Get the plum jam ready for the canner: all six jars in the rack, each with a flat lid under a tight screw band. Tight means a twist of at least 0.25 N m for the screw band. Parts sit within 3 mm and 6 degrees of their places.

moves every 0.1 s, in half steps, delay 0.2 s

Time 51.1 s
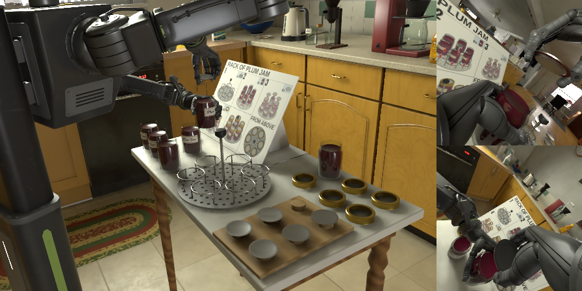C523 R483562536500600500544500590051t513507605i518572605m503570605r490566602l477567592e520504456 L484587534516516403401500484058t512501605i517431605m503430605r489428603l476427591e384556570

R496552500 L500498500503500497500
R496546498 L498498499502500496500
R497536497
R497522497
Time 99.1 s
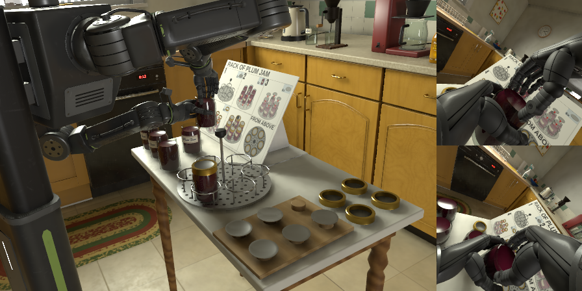C523 R482577537500600500519500598051t513508605i518571605m503572605r489567602l477567592e522510456 L486586537598518503503499400071t513502604i517420605m503416605r489416602l477416588e371597513

Li500506500m500505500r500506500l500502501
Li500506500m500505500r500506500l500503501
Li500505500m500505500r500506500l500503501
Li501500500m500505500r500506500l500503501
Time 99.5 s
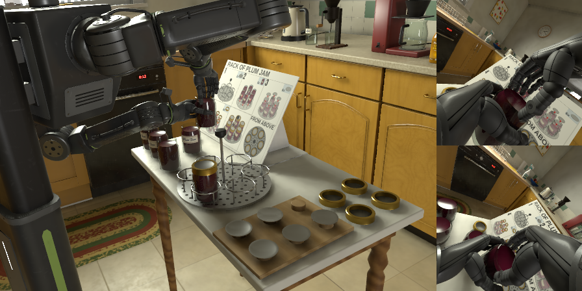C523 R482577536500600500519500598051t513508605i518571605m503572605r489567602l477567592e522510456 L486586537598518503503499400065t513503604i517427605m503423605r489424602l477419589e371597513

Li500499500m500505500r500500501l500506502
Lm500505500r500499500l500509501
Lt500489501i500505500m500501500r500501500l500509501
Lt501470499i500514499m500506499r501503500l500501500
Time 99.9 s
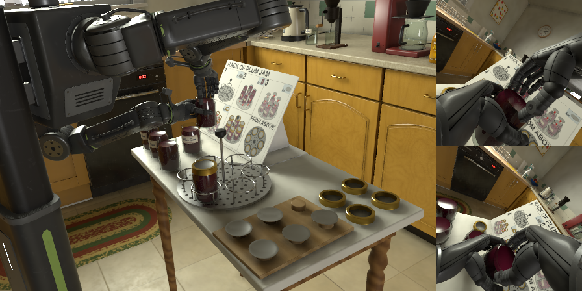C523 R482577536500600500519500598051t513508605i518571605m503572605r489567602l477567592e522510456 L486586537598518503503499400062t513503604i518428605m503429605r489427602l477424591e371597514

Lt502453492i500522496m500510498r501506500l500503501
Lt503451489i499524495m500513497r500507500l501505501
Lt502455490m500514497
Li499524495r500508499
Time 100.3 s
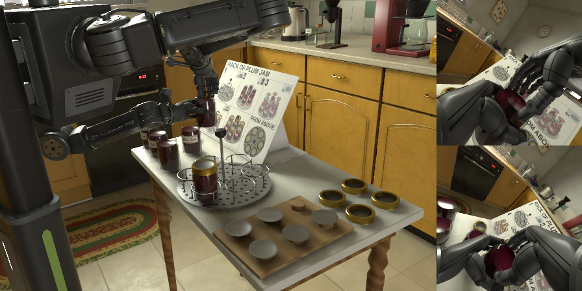C523 R482577537500600500519500598051t513508605i518571605m503572605r489567602l477567592e522510456 L486586537598518503503500400054t514497604i518431605m503429605r490427602l477425591e371597513

Rt500533492r501495499 Ll501506501
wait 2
R498500499t499517498i500490499m500494499r500498500
Rt500501500i499500500m500499500r499500500 L498498499500500500500
Rt500499500i500501500m500501500r500501500l500501500
R498494499t500499500i500501500m500502500r500502500l500502500
R496472498t500499500i500502500m500502500r501503500l500503500
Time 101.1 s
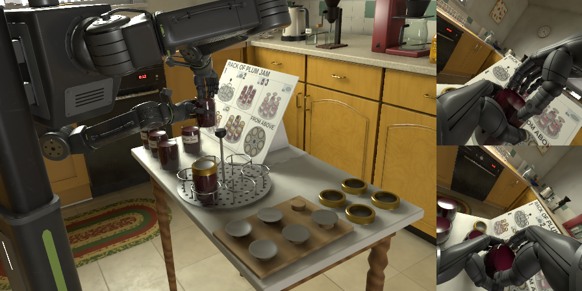C523 R482577537500600500519500598053t513507605i518572605m503573605r489568602l477567592e522510456 L486586537598518503503500400053t514496604i517431605m503430605r489427602l476426591e371597513

R500450496t500498500i500502500m500503500r500503500
R514454478500502500500t500491499i500508500m500507500r500510500l500508499
R534474454t500488500i500511500m500511500r500513500l500512497 L496498498500502500500
R558504418500504500500t500491500i500508500m500508500r500511500 L496498498500510500500
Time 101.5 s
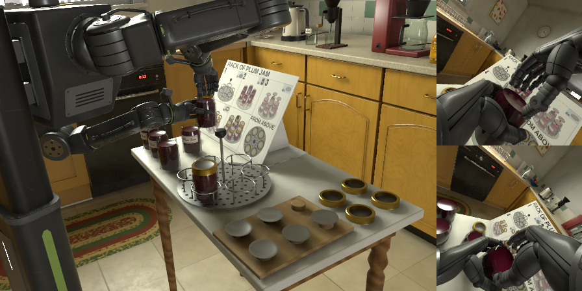C523 R482574537500600500519500598058t513505605i518575605m503576606r489571602l477570592e522509455 L486586537598518503503500400053t514496604i517431605m503430605r489427602l476426591e371597513

R579526386500508500500t500497500i499502500m500502500l500507497e515524358 L498498499500522500500t500456490m501514497l502506501
R589542362500510500500e507536326 L498496499500530500500
R590548350500512500500t500501500i500499500l500502499e489542312 L498498499500536500500
R584550345498514499500 L498496499500538500500
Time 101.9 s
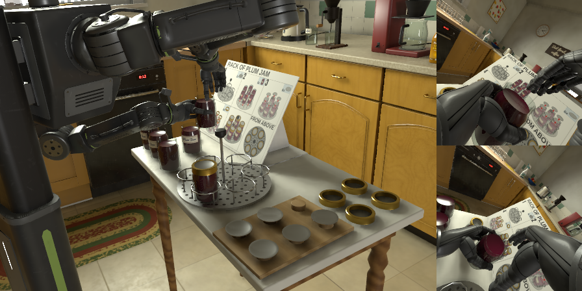C523 R490572527500600500521500598079t513494605i518585605m503585606r489584603l477582589e524509442 L486586537598518499499500400053t514496604i517431605m503430605r489427602l476426591e370597515

R579554340498514499500 L498498499500540500500
R570556336498514499500 L497498501500540500500
R566560335498516499500 L497498501500540500500
R559562331498516499500 L496496500500540500500
